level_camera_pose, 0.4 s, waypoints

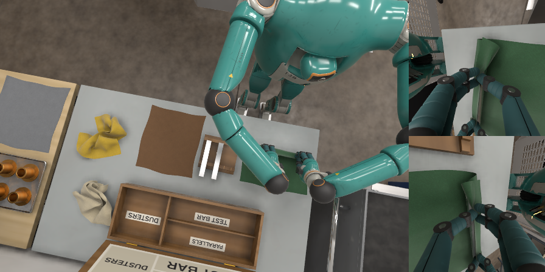R 245 910 93, 10 86 50, 17 -51 84, 0, tips 0 -7 145, 12 4 146, -12 4 146. L 385 911 65, 10 87 49, -17 50 -85, 0, tips 0 8 145, 12 -3 146, -12 -2 147. Base. Camera 1804, 0 99 17, 100 0 0
R561727273510586550517449584000t500500500i500500500m500500500 L596728266510587549483550415000t500500500i500500500m500500500 B500500500

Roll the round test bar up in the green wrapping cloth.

R561728271512580559516440578000t500526485i500480490m500480490 L596729264513580558484559421000t500474485i500519490m500521488
